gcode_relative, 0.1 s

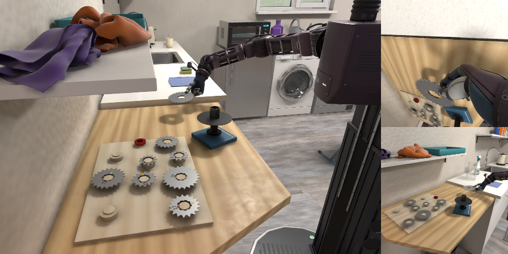R 575 -291 969, 43 90 -4, -1 -4 -100, 0, tips 12 36 104, 20 44 105, 5 44 104, -8 36 47, -18 35 43. Base. Camera 446 801 1335, 9 -89 -44, -99 -10 0

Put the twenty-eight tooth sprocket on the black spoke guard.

G91 G1 X-10.8 Y18.2 Z7.6 A0.5 B-0.7 C1.0 S0.0
